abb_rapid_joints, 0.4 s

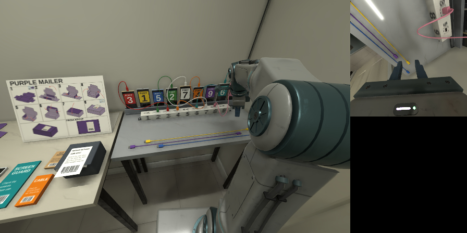R joints 15 4 -2 99 -17 66 -79, 485 -186 120, 13 -32 -94, 91 -34 24, 34. Torso joints 220. Head -2 38. Camera 10 147 464, 79 -3 -61, -3 -100 0
MoveAbsJ [14.5,3.6,-1.7,98.7,-17.1,65.7,-78.7], vmax, fine, tool0;
g_MoveTo 33.9;
Set_torso [219.7];
Set_head [-1.9,37.8];

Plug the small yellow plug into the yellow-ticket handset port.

MoveAbsJ [14.4,3.4,-1.9,102.7,-28.1,63.3,-87.5], vmax, fine, tool0;
